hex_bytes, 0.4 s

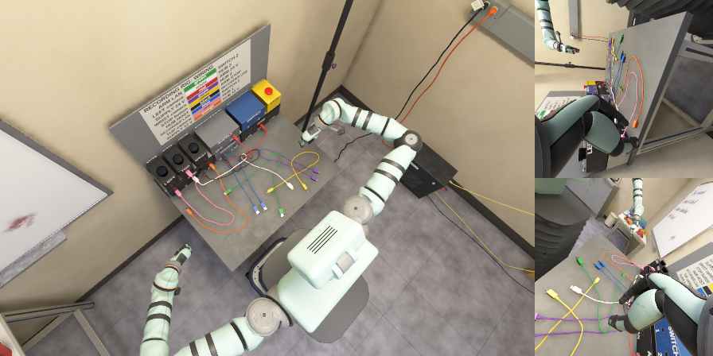R 229 1067 552, 0 100 0, -87 0 -49, 13, tips 12 21 105, 13 57 105, 5 36 62. L -284 1183 117, -40 82 41, -71 0 -70, 13, tips 13 -22 104, 13 -57 105, 5 -37 62. Base. Camera 1304, 5 94 34, 100 -6 0

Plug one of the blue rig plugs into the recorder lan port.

7F67F68077F9802800D6C8008008008008008008008008007FB7F58037FA800804D818008008008008008008008008007E31BF83E
